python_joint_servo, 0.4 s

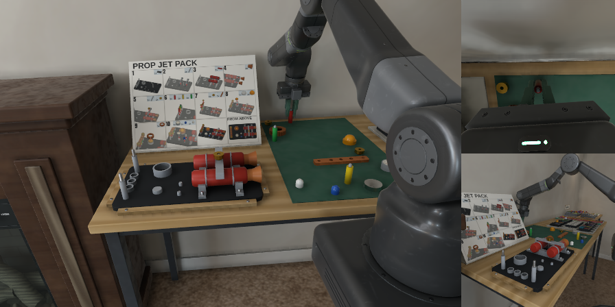R joints -3 70 43 -1 55 3, 811 -32 843, 21 0 -98, 0 -100 0, 14. Torso joints 470. Camera -235 312 1229, 89 -9 -45, -13 -99 -4
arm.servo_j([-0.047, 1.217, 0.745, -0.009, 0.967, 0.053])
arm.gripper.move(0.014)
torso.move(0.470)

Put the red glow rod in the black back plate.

arm.servo_j([-0.060, 1.143, 0.789, -0.012, 0.997, 0.067])
arm.gripper.move(0.000)
